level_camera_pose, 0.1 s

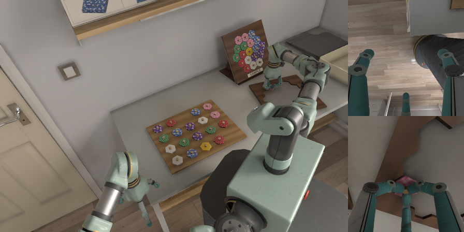R 435 963 1142, 0 100 -1, 15 -1 -99, 8, tips 0 -12 132, 10 6 132, -10 6 132. L -228 822 411, 0 100 0, 62 0 79, 142, tips 0 82 147, 71 -41 147, -71 -41 147. Base. Camera 1781, -10 70 71, 99 14 0
R609741535500600499515499401008t500500500i500500500m500500500 L443706353500600500562500579142t500500500i500500500m500500500 B500500500

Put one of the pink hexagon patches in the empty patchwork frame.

R608742536500600500515500401000t500506496i490496493m510495493
